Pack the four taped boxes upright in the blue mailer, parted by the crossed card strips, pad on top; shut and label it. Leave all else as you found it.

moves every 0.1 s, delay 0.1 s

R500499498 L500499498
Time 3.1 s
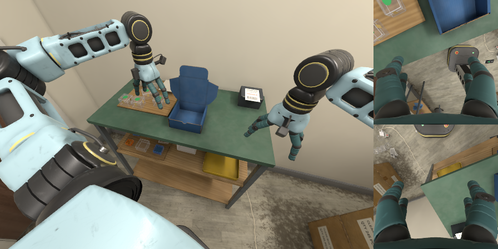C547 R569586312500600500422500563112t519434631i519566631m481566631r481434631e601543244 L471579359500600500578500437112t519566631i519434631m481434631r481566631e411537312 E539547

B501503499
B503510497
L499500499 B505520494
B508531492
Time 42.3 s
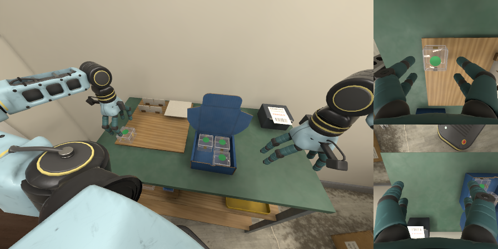C547 R579590299500600500401500514112t519434631i519566631m481566631r481434631e612547231 L435607347500600500516500599074t519545631i519455631m481454631r481545631e395542283 E539547

L502523498
L501520498
L500515498
L500509498
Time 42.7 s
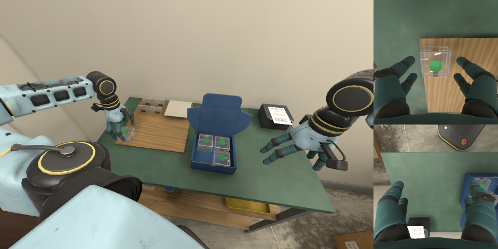C547 R579590299500600500401500514112t519434631i519566631m481566631r481434631e612547231 L436615347500600499516501599074t519545631i519455631m481454631r481545631e396542284 E539547

hold
L500501499
Lt500494500i500505500m500505500r500495500
hold
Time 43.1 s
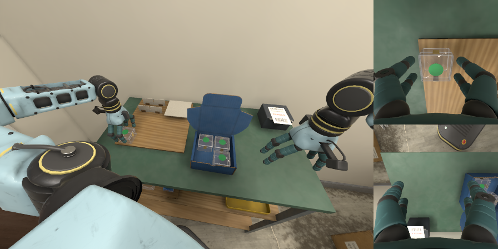C547 R579590299500600500401500514112t519434631i519566631m481566631r481434631e612547231 L436618347500600500516500599074t519545631i519455631m481454631r481545631e396542285 E539547

Lt500494500i500505500m500505500r500495500
Lt500495500i500505500m500505500r500495500
Lt500495500i500505500m500505500r500495500
Lt500495500i500505500m500505500r500495500
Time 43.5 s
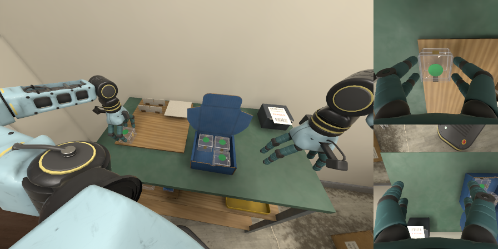C547 R579590299500600500401500514112t519434631i519566631m481566631r481434631e612547231 L436618347500600500516500599061t519537631i519461631m481460631r481539631e396542285 E539547

Lt500500501i500499500m500505500r500495500
Lt500498500i500503500m500503500r500497500
Lt500494499i500509499m500508499r500492499
Lt500490498i500515498m500513498r500487498
Li500515498m500515498r500486498
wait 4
L500498499
hold
hold
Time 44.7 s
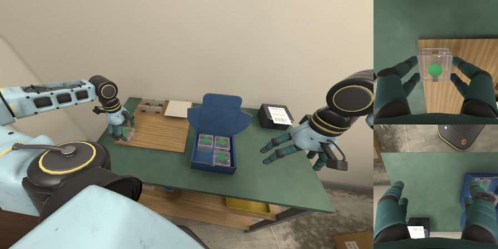C547 R579590299500600500401500514112t519434631i519566631m481566631r481434631e612547231 L436618347500600500516500599057t519535631i519462631m481463631r481536631e396542285 E539547

hold
L501477499
L503457498
L514451495
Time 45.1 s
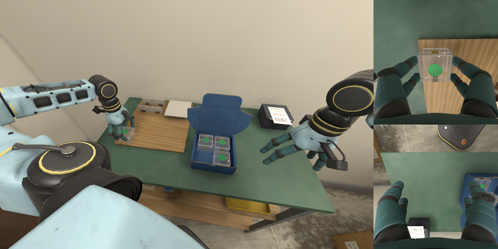C547 R579590299500600500401500514112t519434631i519566631m481566631r481434631e612547231 L436614347500600500516500599057t519535631i519462631m481463631r481536631e396542284 E539547

L529461490500501500500
L546477485e504506519
L558489481e506510528
L565497479
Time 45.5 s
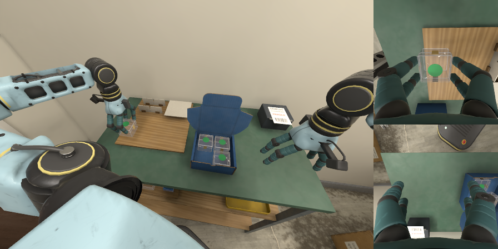C547 R579590299500600500401500514112t519434631i519566631m481566631r481434631e612547231 L444603345500600500517500599057t519535631i519462631m481463631r481536631e396542286 E539547

L567499478
L567500477
L568500477
L568500477
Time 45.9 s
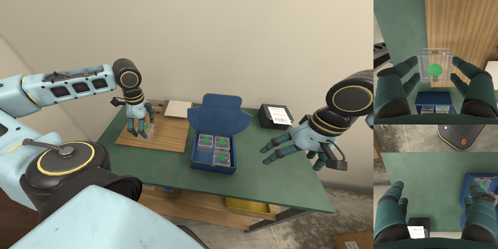C547 R579590299500600500401500514112t519434631i519566631m481566631r481434631e612547231 L465602339499600500517500599057t519535631i519462631m481463631r481536631e400546299 E539547

L568500477
L568500478
L568500478
L568500477500501499500
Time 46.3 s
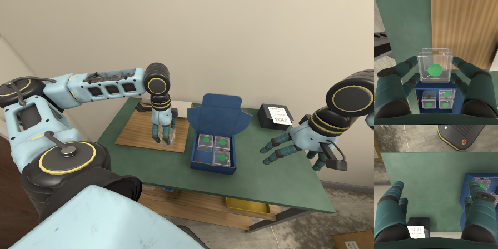C547 R579590299500600500401500514112t519434631i519566631m481566631r481434631e612547231 L490602331499600500517500599057t519535631i519462631m481463631r481536631e418556322 E539547

L568500477e570523540
L567499477e572517533
L564499478e572514524
L546499484e550509515
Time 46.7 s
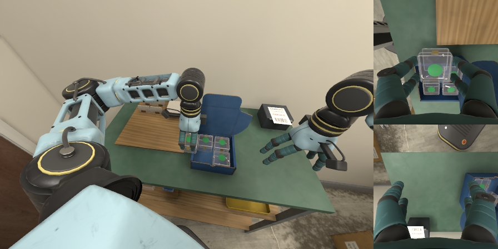C547 R579590299500600500401500514112t519434631i519566631m481566631r481434631e611547231 L512602324499600500518500598057t519535631i519462631m481463631r481536631e441563334 E539547

hold
hold
hold
hold
